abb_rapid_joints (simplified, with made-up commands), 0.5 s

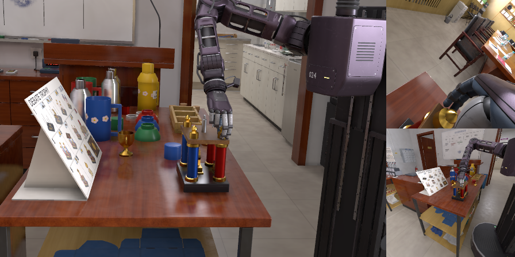R joints 113 34 -140 117 104 -13 -16, 415 -37 930, 1 0 -100, 19 98 0, 29, tips 12 18 104, 20 60 106, 5 60 105, -8 33 53, -18 33 48. Torso joints 683. Base. Camera 1051 1065 1245, -43 -87 -23, -90 43 5
MoveAbsJ [112.7,33.8,-139.7,117.0,104.4,-12.9,-16.3], v10, fine, tool0;
g_MoveTo 29.2;
Set_thumb [12.0,18.2,104.4];
Set_index [19.6,60.3,105.6];
Set_middle [5.4,59.6,105.3];
Set_ring [-8.4,33.4,52.5];
Set_little [-18.4,33.5,48.2];
Set_torso [682.6];
Set_base [0.0,0.0,0.0];

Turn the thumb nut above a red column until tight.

MoveAbsJ [98.5,38.1,-118.1,105.8,125.2,-42.0,-61.0], v200, fine, tool0;
Set_thumb [12.3,17.9,104.4];
Set_index [19.3,60.8,105.6];
Set_middle [5.7,59.6,105.4];
Set_ring [-8.4,33.4,55.5];
Set_little [-17.4,32.5,50.2];
Set_torso [676.9];
Set_base [0.0,-0.1,0.0];
